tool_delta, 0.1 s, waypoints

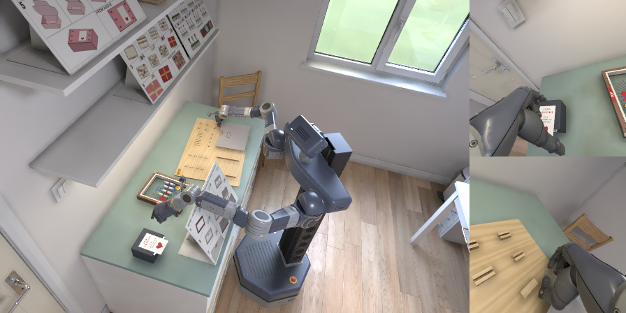R 10 1417 1739, -1 100 4, -25 -4 97, 8, tips 18 30 106, 18 64 107, 6 44 74, -10 40 66, -21 39 60. L -206 1220 809, -4 99 13, 98 2 17, 64, tips 15 7 125, 15 -101 125, 6 -44 74, -9 -40 66, -21 -40 60. Base. Camera 1422, 7 70 71, 100 -9 0

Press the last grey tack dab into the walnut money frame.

R500500501500500499494t500504501i500497501m500500500r500500499l500500499 L500500501499500500499t501500500i500501500m500500500l500500500 B500500500
